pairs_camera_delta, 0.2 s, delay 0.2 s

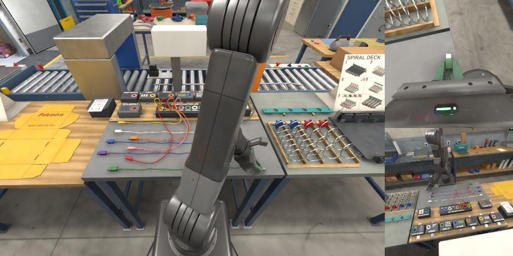R 266 158 668, 64 60 48, -12 70 -70, 17. Base. Head 0 45. Camera 1452, 0 -71 -71

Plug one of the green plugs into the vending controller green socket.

position x=-11 y=-39 z=-24 rotation rx=+0.0 ry=-2.4 rz=+2.4 grip=-17
